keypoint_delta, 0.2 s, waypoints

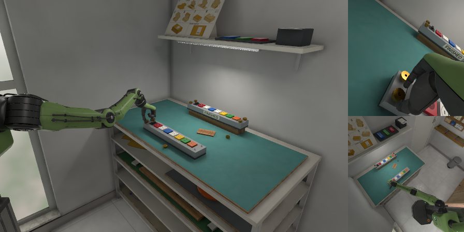R -154 585 1285, -1 100 1, 76 0 65, 17, tips 14 24 125, 15 68 125, 6 43 74, -10 40 66. Base. Camera 1483, 1 40 92, 100 -1 0

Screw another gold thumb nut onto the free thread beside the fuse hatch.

R488500509498500509491500503t501504500i500499500m500500500r500500500 B500500500
